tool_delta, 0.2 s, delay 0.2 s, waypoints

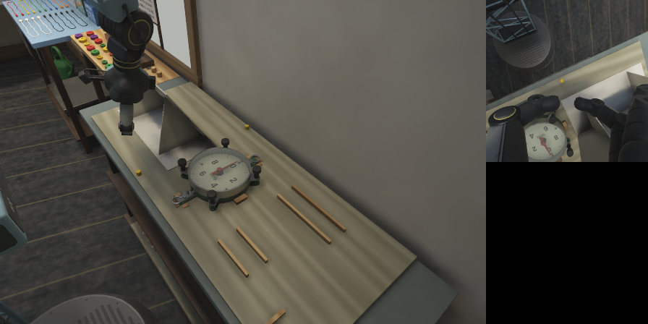R -303 504 681, -24 97 8, -19 -13 97, 23, tips 0 -24 158, 30 122 159, 0 22 160, -30 130 152. Camera 722, 1 69 72, 100 -1 0

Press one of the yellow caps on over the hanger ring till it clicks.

R477488654506502496501t500499500i500504497m500500500r500495505
